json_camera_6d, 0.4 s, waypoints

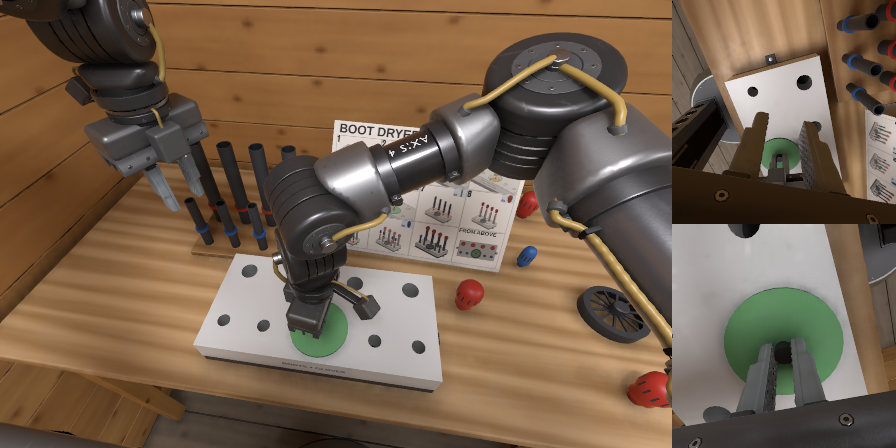R -31 173 510, 0 69 72, -28 69 -66, 14. L -216 -42 413, 0 68 73, 59 -59 55, 28. Base. Camera 578, 0 -69 -73
{"right": {"position": [-0.031, 0.173, 0.510], "rotation": [0.960, 0.201, -0.197, -0.281, 0.693, -0.664], "gripper": 0.014}, "left": {"position": [-0.216, -0.042, 0.413], "rotation": [-0.806, -0.432, 0.405, 0.593, -0.587, 0.552], "gripper": 0.028}, "base": [0.000, 0.000, 0.000]}

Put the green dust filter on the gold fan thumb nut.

{"right": {"position": [-0.031, 0.173, 0.510], "rotation": [0.959, 0.203, -0.195, -0.282, 0.696, -0.660], "gripper": 0.025}, "left": {"position": [-0.215, -0.043, 0.414], "rotation": [-0.800, -0.438, 0.410, 0.600, -0.581, 0.550], "gripper": 0.028}, "base": [0.000, 0.000, 0.000]}
